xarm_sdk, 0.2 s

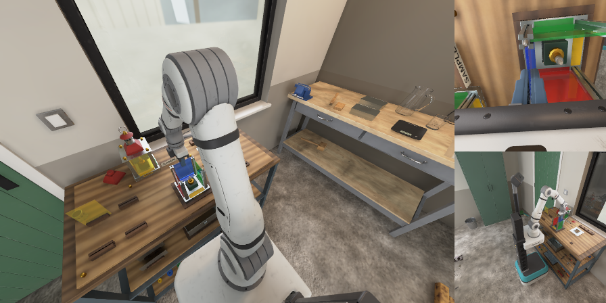R 510 18 159, 1 0 -100, -100 -5 0, 2. Base. Camera -8 105 707, 60 -39 -70, -55 -83 0
arm.set_servo_cartesian([509.7, 18.3, 159.5, -179.7, -0.2, -87.0])
arm.set_gripper_position(18)
base.move(0.0, 0.0, 0.0)

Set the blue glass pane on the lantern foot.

arm.set_servo_cartesian([509.8, 18.3, 153.4, -179.7, -0.2, -87.0])
arm.set_gripper_position(3)
base.move(-0.2, 0.0, 0.0)
